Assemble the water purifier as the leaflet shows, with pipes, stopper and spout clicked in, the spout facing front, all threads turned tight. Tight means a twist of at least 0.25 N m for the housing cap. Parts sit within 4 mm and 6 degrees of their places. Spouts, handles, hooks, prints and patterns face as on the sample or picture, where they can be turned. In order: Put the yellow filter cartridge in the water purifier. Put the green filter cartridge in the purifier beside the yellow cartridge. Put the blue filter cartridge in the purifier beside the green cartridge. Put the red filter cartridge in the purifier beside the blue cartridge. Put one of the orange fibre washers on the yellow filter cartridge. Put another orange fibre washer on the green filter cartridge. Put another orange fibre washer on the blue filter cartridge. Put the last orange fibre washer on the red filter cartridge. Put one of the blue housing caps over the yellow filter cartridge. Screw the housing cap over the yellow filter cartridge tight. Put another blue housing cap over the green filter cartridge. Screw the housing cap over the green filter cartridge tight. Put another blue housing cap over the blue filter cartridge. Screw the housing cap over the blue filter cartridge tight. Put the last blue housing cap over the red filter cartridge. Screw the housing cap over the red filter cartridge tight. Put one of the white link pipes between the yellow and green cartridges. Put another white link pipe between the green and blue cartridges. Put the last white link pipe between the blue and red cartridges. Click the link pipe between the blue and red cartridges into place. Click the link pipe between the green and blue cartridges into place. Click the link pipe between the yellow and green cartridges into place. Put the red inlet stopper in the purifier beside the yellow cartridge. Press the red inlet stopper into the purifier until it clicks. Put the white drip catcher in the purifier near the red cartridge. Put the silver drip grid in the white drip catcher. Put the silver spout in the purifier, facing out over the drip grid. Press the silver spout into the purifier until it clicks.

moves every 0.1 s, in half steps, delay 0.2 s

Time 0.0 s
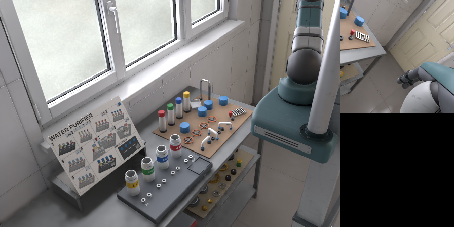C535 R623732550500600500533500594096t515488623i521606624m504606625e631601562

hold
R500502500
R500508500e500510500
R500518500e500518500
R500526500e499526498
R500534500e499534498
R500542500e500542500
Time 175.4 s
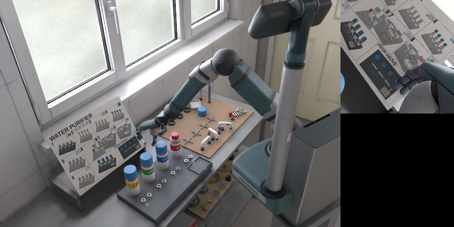C535 R463749555489599505411488545059t523514624i521588626m504588626e547633517

R540510450511474481500t496489499
R534512437512466479500t501488500
R535512434509468478500t508482501
R521504461507480488500t512491501
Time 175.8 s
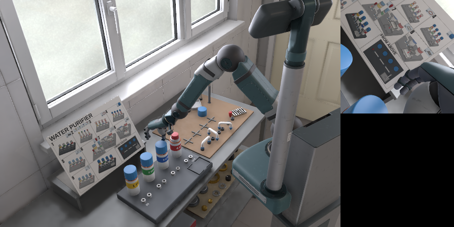C535 R472750554495599509408492538056t504518623i521588626m504588626e551629516

Rt507499500
Rt504504500
hold
Rt500507501i500496500m500495500
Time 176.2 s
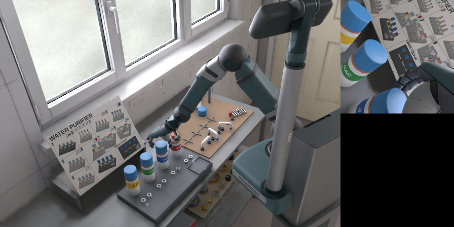C535 R478751545503599515403499523073t514501624i521588626m504588626e552627513

Rt500506501
R500500500t500505500i500495500m500495500
Ri500495500m500495500
Rt500503500i500495500m500495500
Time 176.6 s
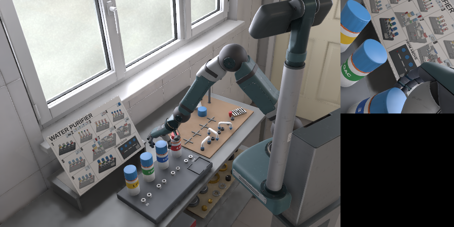C535 R478751545503599515403500523062t515508625i521585626m504585626e552627513

Rt500504500i500495500m500494500
Rt500504500i500495500m500494500
Rt500499500i500499500m500494500
Rt501512499i499492499m500496499
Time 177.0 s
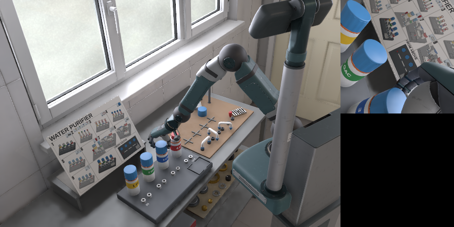C535 R478751545503599515403500523054t515511625i521580626m504580626e552627513

Rt502527495i499484497m500492497
Rt503538490i499477494m500488495
R501500502496506500500
R499498503490514503500t503537490i499475494m501485496
R500498504487520504500
R501498506483526506500t506538489
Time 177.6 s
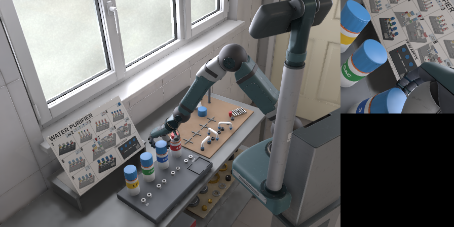C535 R478751545503599513403500525047t514514624i521577625m503577625e552627513

R502498508482530509500
R503498507482530509500
R503498507483530510500t513538489
R504498509483530510500
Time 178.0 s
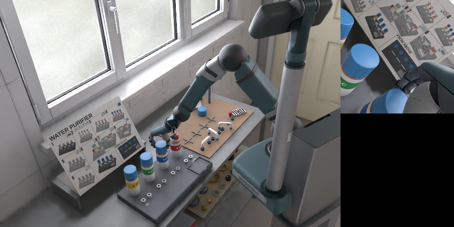C535 R477751545500600501409500542047t508514624i522575625m505576625e552627513

R506498508486524509500t517539489
R506500508490518507500
Rt520539489
R503498507496506502500t522539489m499484496
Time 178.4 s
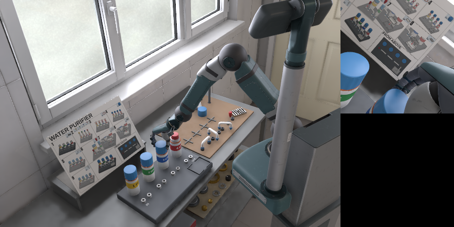C535 R477751545492599490419500558046t505514623i523575625m505577625e552627514

hold
Rt524539489
Rt518530494i497483496m499488497
Rt507510500i499494499m500496499
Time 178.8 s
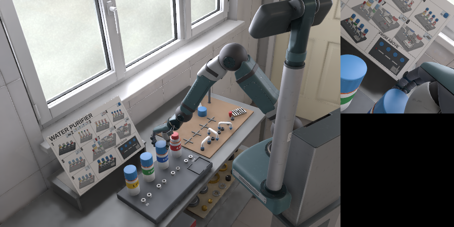C535 R477751545490599488421500561046t505514623i523575625m505577625e552627514

Rt500499500i500501500m500501500
Rt500497500i501503500m501503500
Rt501496500i500505500m500505500
Rt506487500i499515500m500514500
Rt509490501i499512500m499509500
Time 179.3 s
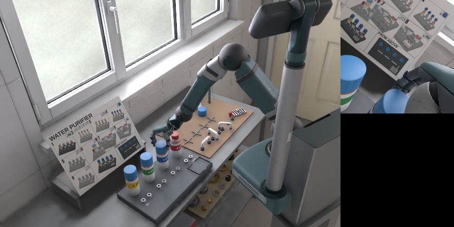C535 R477751545490599488421500562051t504512623i523577626m505579625e552627514

Rt508496501i499507500
Rt505501501
R503492501t503503500i499499500
R504484503500500500500
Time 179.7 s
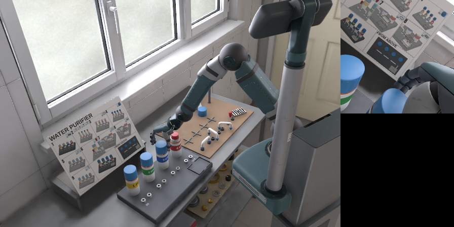C535 R477751545490599488422500562073t513502624i522590626m504590625e552627514

R508476512500502500500
R514470524502504499500
R526474545503508501500
R538480564504512503500
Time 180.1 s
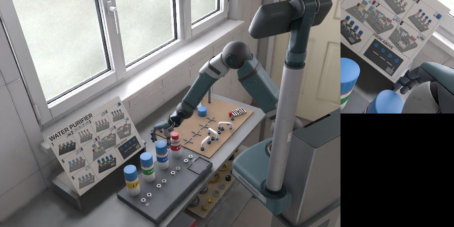C535 R479747547490599488423500563070t515505624i521589626m504590625e555625514

R545488580505514502500
R552496590505516502500
R554504594505518502500
R554510594507516501500
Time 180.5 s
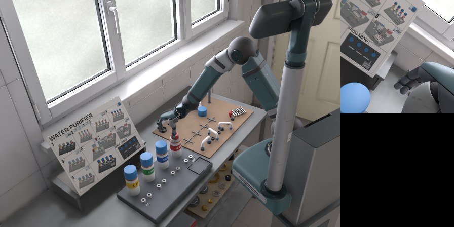C535 R487743562488599492429497570070t515505624i521589626m504590625e560623517

R554518594506516499500
R556526593506516499500
R556528593507516501500
R556530593507516501500
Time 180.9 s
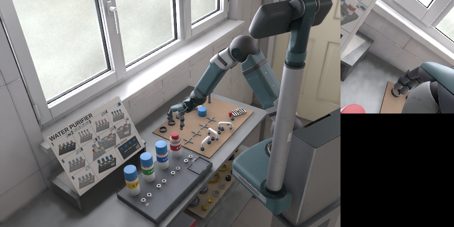C535 R498746582486599498439493579070t515505624i521589626m504590625e563625525

R555532591506514499500
R553532592506514499500
R553530592508514498500
R551530593508512498500
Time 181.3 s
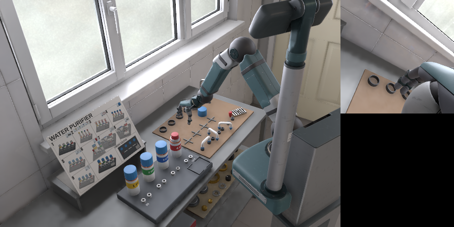C535 R509753602487599504448489585070t515505624i521589626m504590625e565631536

R550532594508512498500
R549532592506512499500
R547532593506510499500
R547530593508510498500
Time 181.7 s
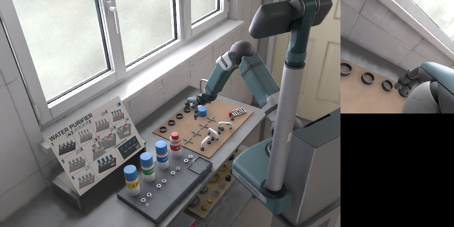C535 R520760623488599510456486589070t515505624i521589626m504590625e567640547

R545530594508508498500
R544530592507508497500
R540528583505508497500
R534524570506506499500
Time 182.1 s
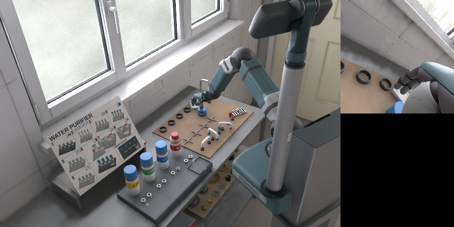C535 R529767644491598516463482591070t515505624i521589626m504590625e570651558

R526516550504504500500
R517510532502502499500
R510504515
hold
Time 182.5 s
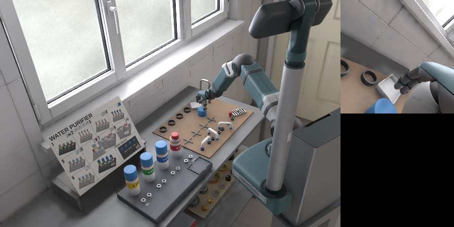C535 R536772657493598519467480592070t515505624i521589626m504590625e573662564

hold
hold
R500510500
R500524500
R499536498
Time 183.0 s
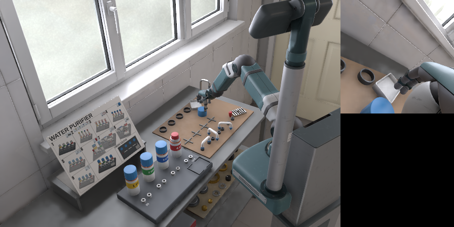C535 R536772658493598519467480592070t515505624i521589626m504590625e574663565

R499540498
R500532500
R501520502
R500510500
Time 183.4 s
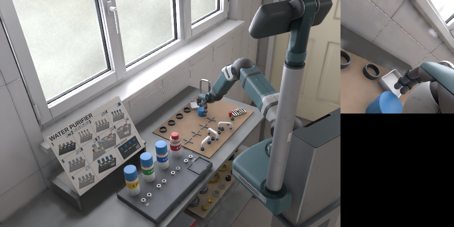C535 R536779658493598519467480592070t515505624i521589626m504590625e573668567

hold
hold
hold
Rt500506500i500497500m500495500
